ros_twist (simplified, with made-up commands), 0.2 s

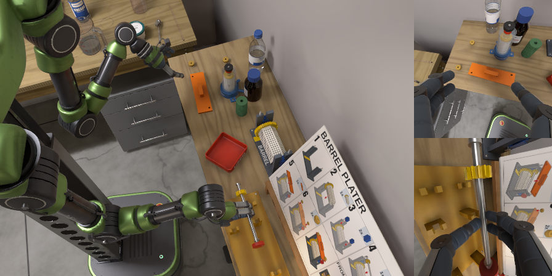R 570 -202 120, 69 11 -72, 71 12 70, 5, tips 0 -10 145, 12 12 147, -12 12 146. L 379 382 217, 54 30 -79, 31 -94 -14, 92, tips 0 56 145, 12 -54 146, -12 -54 146. Base. Camera 492 -590 1356, -2 49 -87, 99 -9 -7

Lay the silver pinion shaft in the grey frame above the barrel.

right_twist: {linear: {x: 0.050, y: 0.202, z: 0.089}, angular: {x: 0.04, y: -0.18, z: -0.08}}
right_gripper: {position: 0.000}
right_thumb: {thumb_x: 0.000, thumb_y: 0.000, thumb_z: 0.000}
right_index: {index_x: 0.000, index_y: 0.000, index_z: 0.000}
right_middle: {middle_x: 0.000, middle_y: 0.000, middle_z: 0.000}
left_twist: {linear: {x: 0.000, y: 0.000, z: 0.000}, angular: {x: 0.00, y: 0.00, z: 0.00}}
left_gripper: {position: 0.093}
left_thumb: {thumb_x: 0.000, thumb_y: 0.000, thumb_z: 0.000}
left_index: {index_x: 0.000, index_y: 0.000, index_z: 0.000}
left_middle: {middle_x: 0.000, middle_y: 0.000, middle_z: 0.000}
cmd_vel: {linear: {x: 0.000, y: 0.000}, angular: {z: 0.00}}
